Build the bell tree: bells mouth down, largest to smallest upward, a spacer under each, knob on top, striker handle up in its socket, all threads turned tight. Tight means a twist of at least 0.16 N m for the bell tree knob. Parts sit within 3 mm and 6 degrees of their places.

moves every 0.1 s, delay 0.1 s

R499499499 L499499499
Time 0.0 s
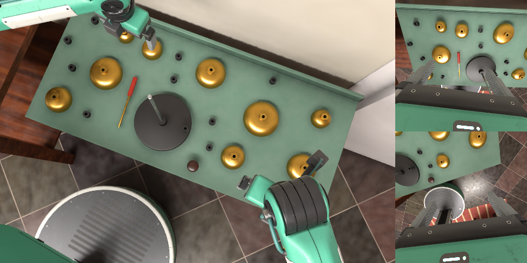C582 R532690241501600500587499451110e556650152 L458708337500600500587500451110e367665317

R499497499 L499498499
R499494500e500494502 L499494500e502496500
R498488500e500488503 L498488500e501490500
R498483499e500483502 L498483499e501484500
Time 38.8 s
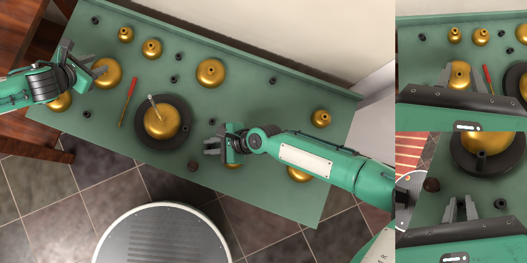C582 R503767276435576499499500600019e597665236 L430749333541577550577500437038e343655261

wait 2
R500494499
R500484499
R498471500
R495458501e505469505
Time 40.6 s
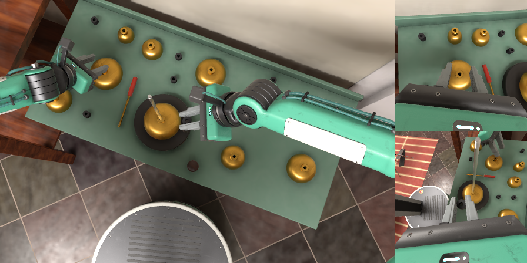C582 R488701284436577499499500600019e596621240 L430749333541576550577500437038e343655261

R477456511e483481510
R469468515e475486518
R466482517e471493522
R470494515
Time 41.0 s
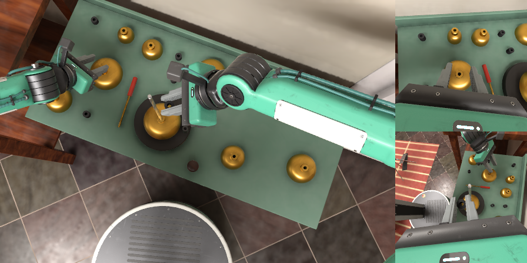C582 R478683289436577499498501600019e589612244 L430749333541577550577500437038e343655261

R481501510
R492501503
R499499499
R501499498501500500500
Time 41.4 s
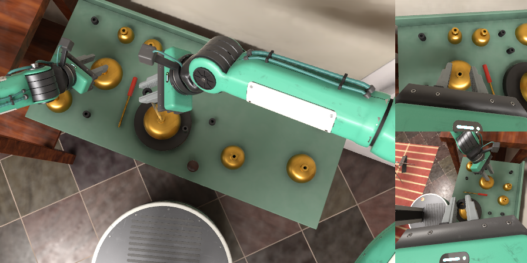C582 R469682294436577498499501600019e582612250 L429749333541576550577500437038e343655261

hold
hold
hold
hold
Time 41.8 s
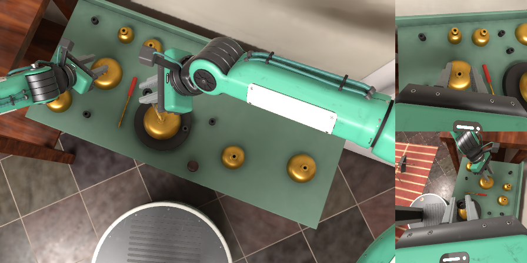C582 R469682294436577499498500600019e582611250 L429749333541576550577500437038e343655261

R501499498
hold
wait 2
R501502499
R501505498
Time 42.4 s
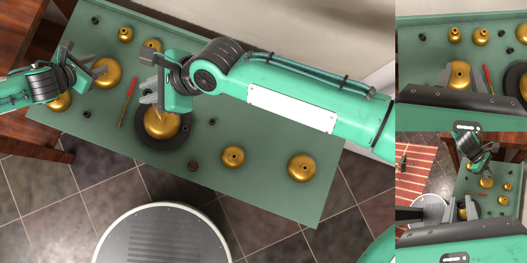C582 R469682294436577499498500600019e582611250 L429749333541576550577500437038e343655261

R501507498
R501506499
R501503499
hold
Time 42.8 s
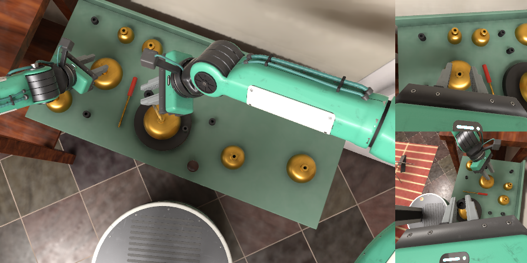C582 R470685294436577499498500600019e582613250 L430749333541576550577500437038e343655261

hold
R500499499
R500501499
R500508499
R501517499e496509505
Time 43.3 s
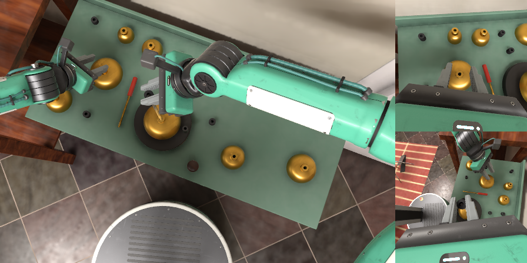C582 R469685294436577499499500600019e582613250 L430749333541576550577500437038e343655261

R501529499e495514507
R500538498e494521509
R500546498e494528510
R501549499e494530509
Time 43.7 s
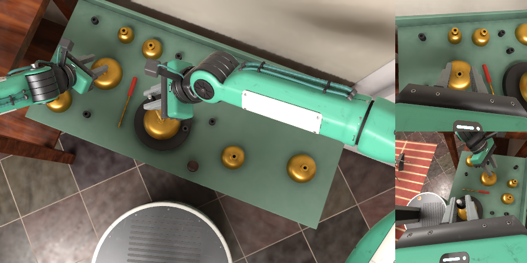C582 R469699294436577499498500600019e580619253 L429749333541576550577500437038e343655261

R501552499e493534509
R501552498e492534508
R501551498e492535507
R501551498e492537505 L500501498
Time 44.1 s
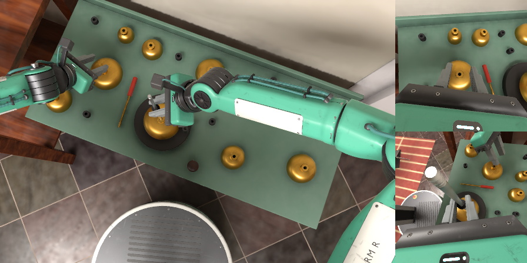C582 R469721294436576499498500600019e578631256 L430749333541576550577500437038e343655261

R501549498e491537504 L501508499
R501546499e490536503 L502518499
R502538499 L503521499
R502531498 L502521498
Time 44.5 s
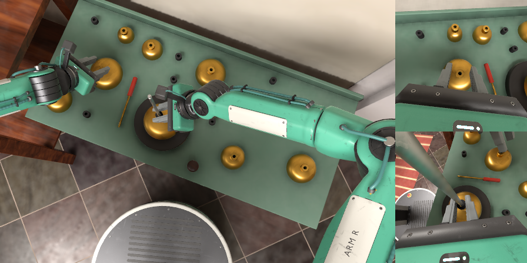C582 R469741294435576499498500600018e574646258 L430754333541577550577500437038e344658261

R501519498 L502517498
R501512498 L501514499
R502505498 L500507499
L500502499
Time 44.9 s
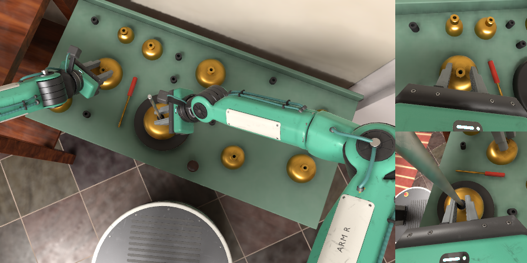C582 R469748294436576499498500600018e573654258 L430761333541577550577500437038e346664261

hold
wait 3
L502498499
L503498499
hold
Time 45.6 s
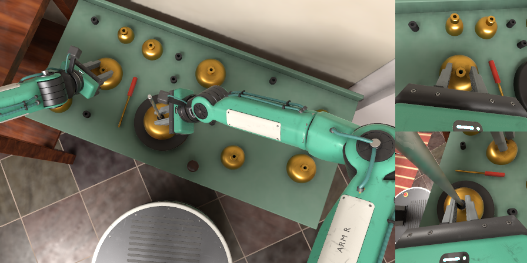C582 R469748294435576499499500600018e573654257 L430761333541576550577500437038e346665261

hold
hold
R501501498500500499518 L500499499500500500462
hold
hold
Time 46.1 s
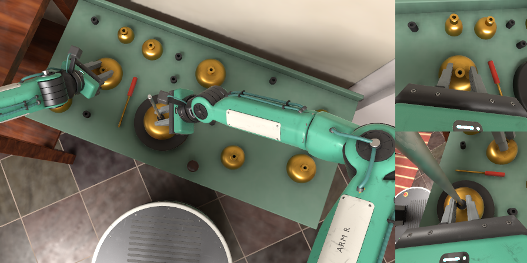C582 R470749294436577499498500600032e573654257 L431761333541576550577500437024e347665261

hold
R505496499 L501493499
R514494499 L501484498
R526492501e521499488 L503468497
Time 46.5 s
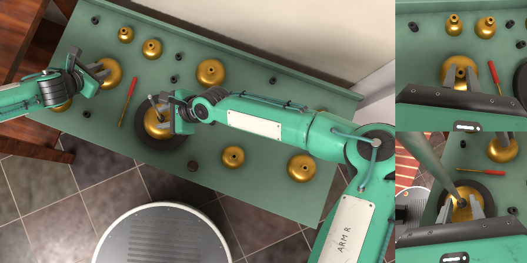C582 R471748294436577499499500600036e573654257 L431760333541577550577500437021e346664261

R537491503500501500500e527499484 L506454494500501500500e494468504
R544494508500504501500e529500481 L510446491500504500500e494460505
R548500514500510501500 L515445487501507500500e495458504
R550505520500515500500 L518444485500509500500e498457504
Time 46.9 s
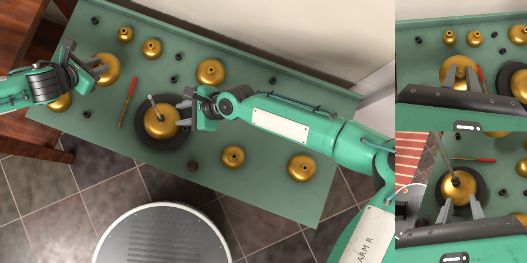C582 R487746297436576502503500600036e584652251 L433742331543577548575500434021e343653262

R550505523500517500500 L519444484500510500500e500455504
R551506524500518500500e513503489 L519444484500510500500e502456502
R551506523500518500500e518505483 L518445483500510500500e502458501
R550505523500518499500 L518445483500509500500e504458499
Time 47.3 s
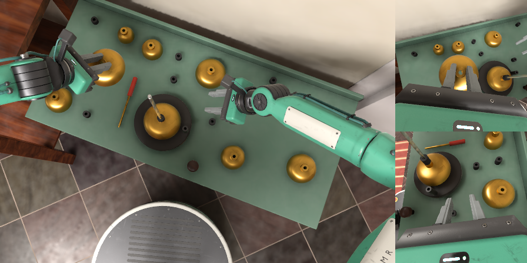C582 R508749307438576517527501596036e593652243 L441719324548577542565500424021e341635262

R551507522500518499500 L519444483500509500500e505461498
R550505524501518500500 L519444484501510500500e504464496
R551506523501518500500 L518443484501510499500e502468494
R550506522500518500500 L519445482500510499500e502473494
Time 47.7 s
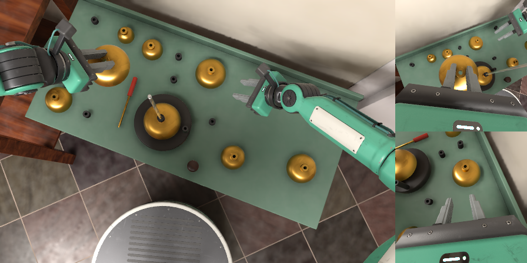C582 R529752317444576533551500586036e600653237 L448697318554577535554500416021e342619261

R549505522500517499500 L520446481500510500500
R544505519500514499500 L524454478500509500500
R535503515501508500500 L530464474500509499500
R522502508501503500500 L535478469500508499500e520486509
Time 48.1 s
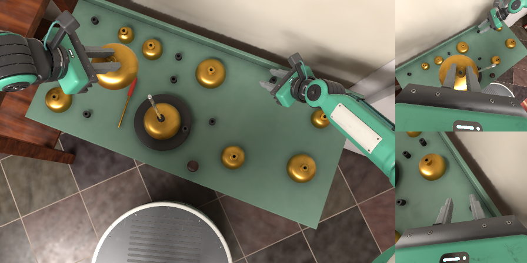C582 R548754326453577544569500573036e603655233 L457677309558577528543500410021e343609258

R510500503 L536491468501506500500
R502499500 L532500470501504500500
L526503476
L517502483
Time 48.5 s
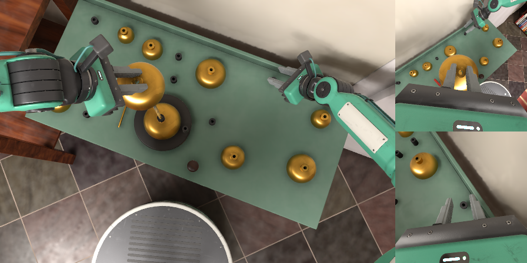C582 R553755327454576545569500572036e603658231 L471675297560577523536501407021e351603262

L507500492
hold
hold
hold
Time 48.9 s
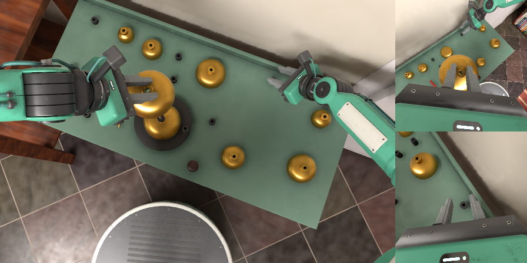C582 R553755327454576545569500572036e603658231 L475675295560577523536500407021e355602264

hold
R499498500 L498499498
R498498500 L497499498
hold
hold
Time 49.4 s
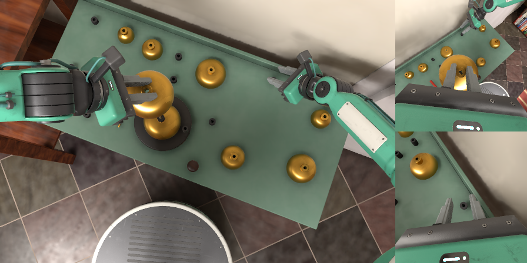C582 R552755328454576545569500572036e603658231 L474675294560577523536500407021e355602264

R499498499
hold
L499502499e503500501
L500507499e504502503
L500512498e504506505
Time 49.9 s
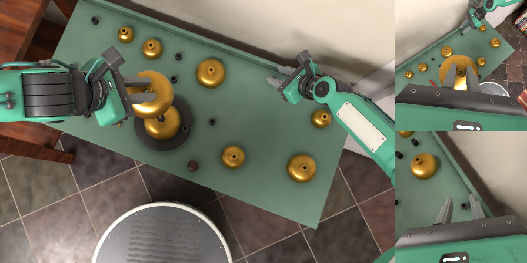C582 R552755328454576545569500572036e603658231 L474676295560577523536500407021e355602264

L499515498e504510506
L499514498e503509505
L499510498e503507504
L499507498e502505503
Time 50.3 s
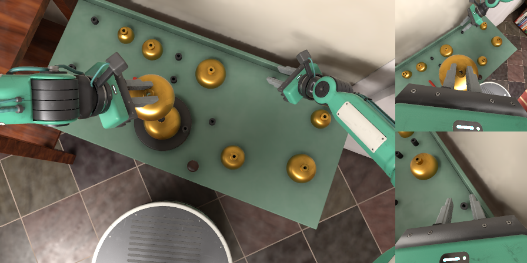C582 R552755328454576545569500572036e603658231 L474682294560577523536500407021e356605266

L499506498
L499503499
L499500499
hold
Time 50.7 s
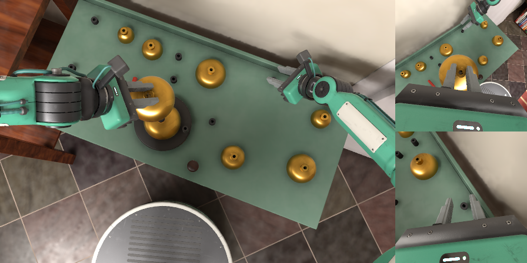C582 R552755328454576545569500572036e603658231 L474685294560577523536500407021e357606266

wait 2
L499508499
L499520499
L499535498
R499499499 L499544499
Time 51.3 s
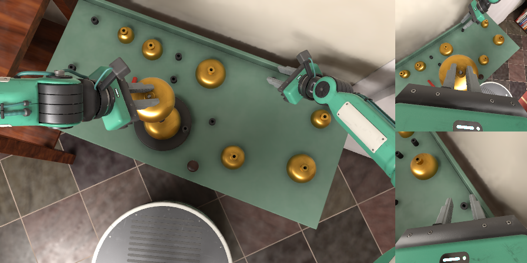C582 R552755327454576545569500572036e603658231 L474689294560577523536500407021e357609268

L499551499e507539512
L499554498
L499555498
R499500499 L498556499
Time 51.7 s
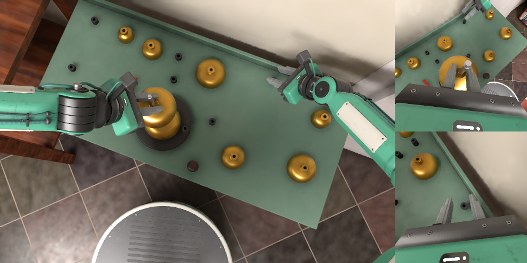C582 R552755328454576545569500572036e603657231 L475710294560577523536500407020e359625272

R499508499 L498555499
R500517500 L499551498e507542501
R500521500 L499543498
R500520500 L499533499
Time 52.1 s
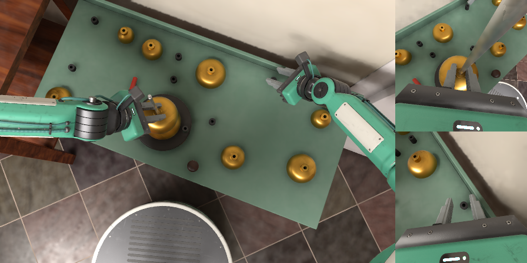C582 R552758328454576545569500572036e602661231 L474733294560576523536500407020e360646273

R500517499500501500500e491515504 L499521499500500500500
R500514498 L499513499
R499507499 L499505499
R499502499
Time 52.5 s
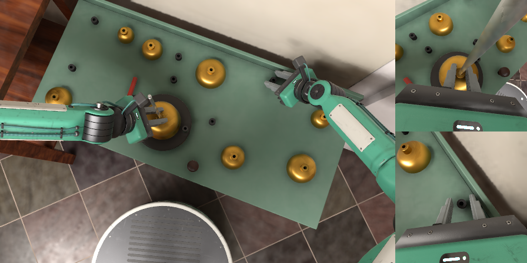C582 R553766328454576545570500572036e599667232 L475744294560576523535500407020e362654273

hold
hold
R499499499500500500464 L498502499500500500516
hold
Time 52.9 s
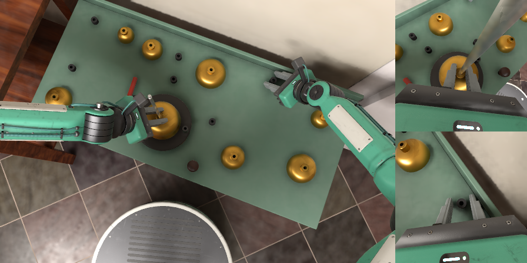C582 R552767328454576545570500571036e599668232 L475744294560576523535500406020e362655272

L499501499
R500498499
R500496499 L498499498
R499488499 L491496496
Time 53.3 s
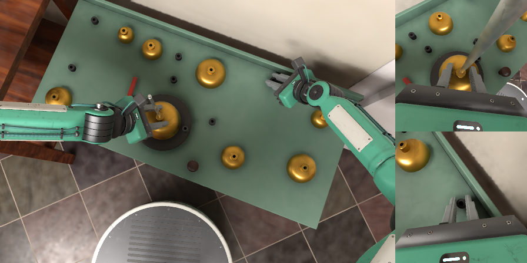C582 R552767328454576545570500571019e599668232 L474745294560576523535500406036e362655272

R497477499 L481494494
R491463497500498499500 L470492496
R483455493500496499500e507462506 L463493503500499500500
R473453490500494500500e504461507 L466498521500494500500
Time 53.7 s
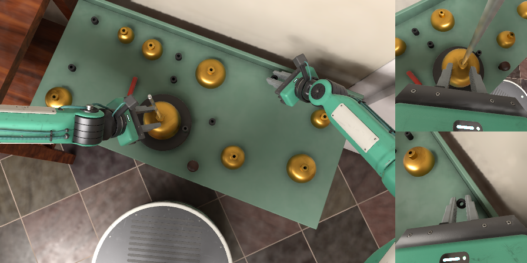C582 R551759327454577545569500572019e602661232 L467743293560576523536500407036e355653270

R465454487500490500500 L471504538500489500500
R462457485499488500500 L477506545500485500500
R462457484499487501500 L477507546500482500500
R461457483500487501500e498476505 L476507544500481500500e500511498
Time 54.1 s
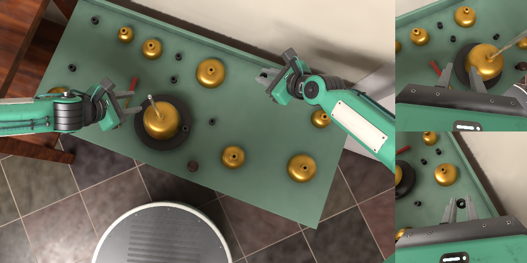C582 R538740322449577539560500580019e604645233 L455744307557576531548500412036e349651267

R461457483500487500500 L476506544500482500500e503510500
R460456484500487500500 L476506545500482500500e504512500
R461457484500487500500 L476507544500481500500e506513501
R461457484500487500500 L476506544501481500500e508512502
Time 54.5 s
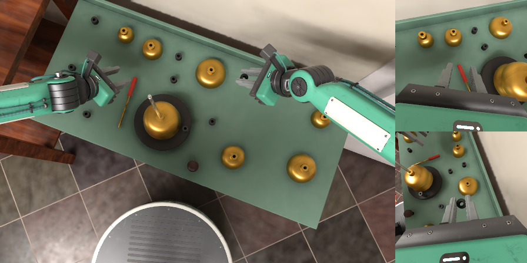C582 R523723316443577529545500590019e603633235 L445747326547577544569499428036e349656265

R462457484500487500500 L477505543501482500500
R463457484500487501500 L476506543501482500500
R462457483500487501500 L476506543500481500500
R462457483500487501500e486483511 L476506543500481500500
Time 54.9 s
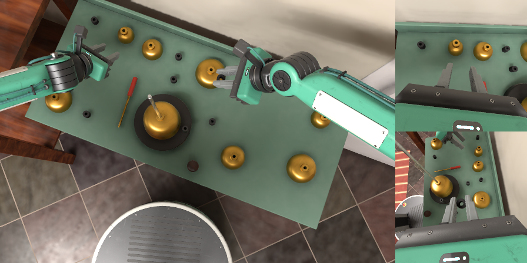C582 R507705309438577518527500596019e600625237 L435751345533576555586499449036e353660266

R462458483500488500500 L476506543500481500500
R461460483500488500500 L476506542501482501500e527509511
R460464482499488500500 L477505541501484501500e529507510
R458474482500490500500 L481504535501489500500e527507509
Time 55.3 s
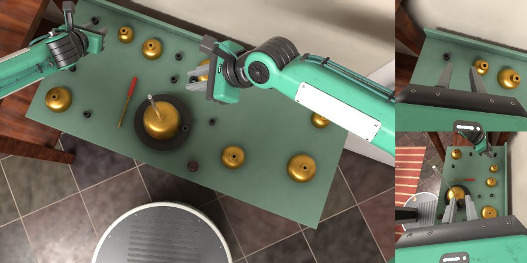C582 R491688302436577507510500600019e594617241 L425754363517577562596499474036e361664270

R457485482500493501500 L486503526500494500500
R463495484 L493501513
R472500488
R485501492500500500500e488497508 L500498499
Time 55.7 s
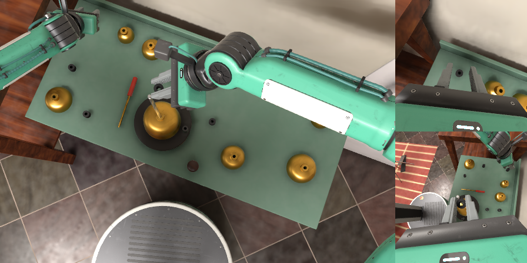C582 R474681296436577499499500600019e585613248 L419756375510577563599500484036e369666272

hold
R500499499 L501499498
hold
hold
